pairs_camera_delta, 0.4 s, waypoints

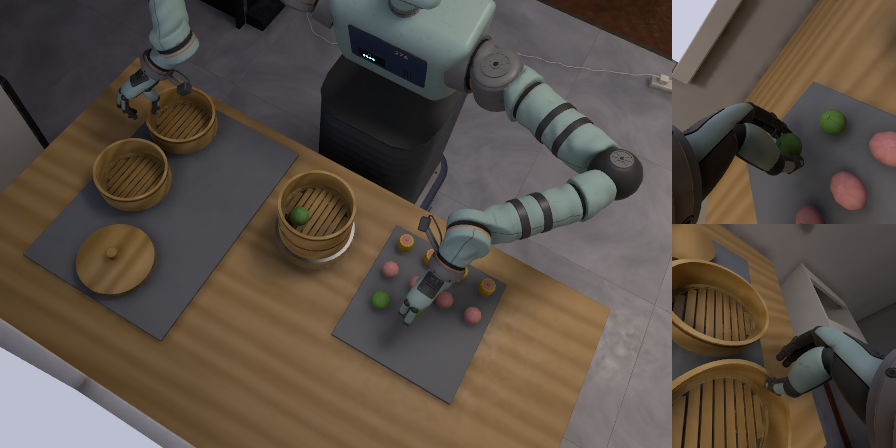R -408 -238 1234, -7 45 89, -96 20 -17, 28, tips 13 19 105, 18 60 105, 4 59 105. L 145 158 1111, -7 45 89, 59 -70 40, 29, tips 13 -17 104, 18 -58 105, 4 -59 105. Base. Camera 1916, 7 -44 -89

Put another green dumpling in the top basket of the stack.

R: position x=-1 y=+0 z=+1 rotation rx=+0.0 ry=+0.1 rz=-0.1 grip=+1 thumb thumb_x=+0 thumb_y=+0 thumb_z=+0 index index_x=+0 index_y=+0 index_z=+0 middle middle_x=+0 middle_y=+0 middle_z=+0 | L: position x=-50 y=-75 z=-36 rotation rx=-0.2 ry=+2.9 rz=+6.4 grip=-16 thumb thumb_x=+0 thumb_y=-8 thumb_z=-1 index index_x=+0 index_y=+5 index_z=-2 middle middle_x=+0 middle_y=+3 middle_z=-1 | base forward=+0 left=+0 turn_left=+0.1
